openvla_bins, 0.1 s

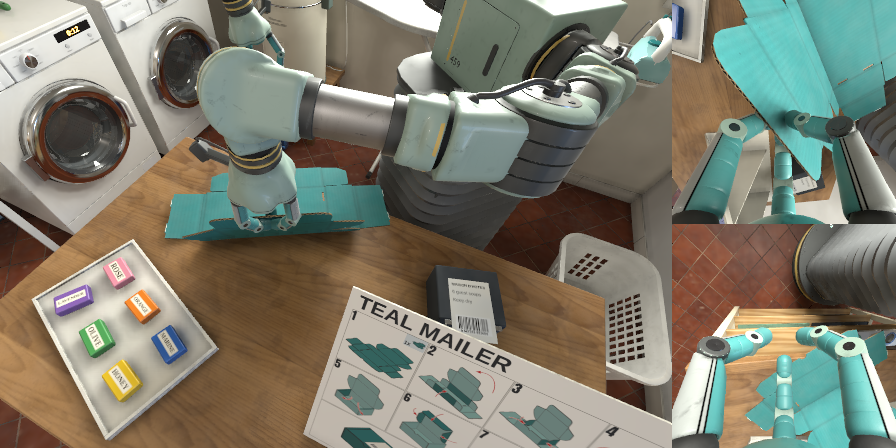R -173 -373 840, 19 55 81, 61 58 -54, 29, tips 0 -23 147, 20 12 147, -19 11 147. L -101 -6 525, -6 49 87, -10 -87 48, 1, tips 0 10 144, 6 -5 145, -6 -5 145. Base. Camera 1466, 5 -58 -81

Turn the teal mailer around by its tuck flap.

128 128 128 128 128 128 53 128 128 128 128 128 128 128 128 128 128 128 128 128 128 128 69 128 132 129 131 126 129 125 126 129 128 128 128
